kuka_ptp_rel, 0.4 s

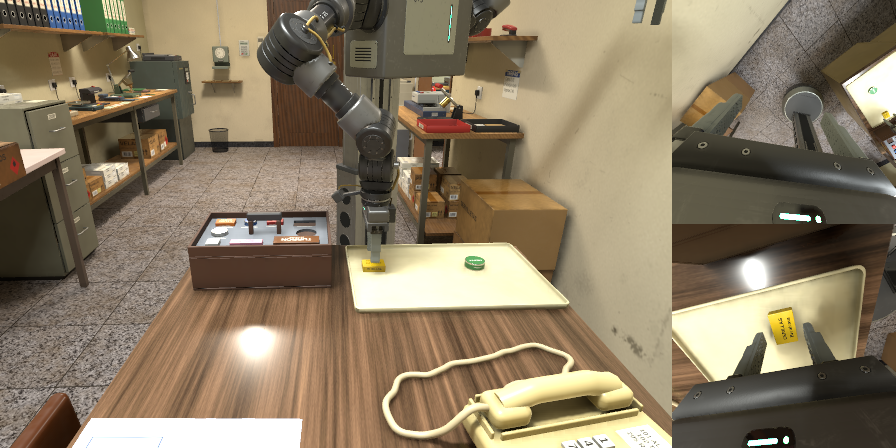R joints 65 57 -115 102 -47 -22 -106, 367 -405 50, 0 0 -100, -83 56 0, 52. L joints 142 31 -140 86 -77 44 130, 538 377 567, 0 0 -100, 0 -100 0, 110. Torso joints 911. Base. Camera 1045 -1031 489, -74 56 -37, 60 80 0

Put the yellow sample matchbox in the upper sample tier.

R: PTP_REL {A1 -2.37, A2 -1.58, A3 -0.01, A4 -3.34, A5 2.46, A6 0.27, A7 -1.19}
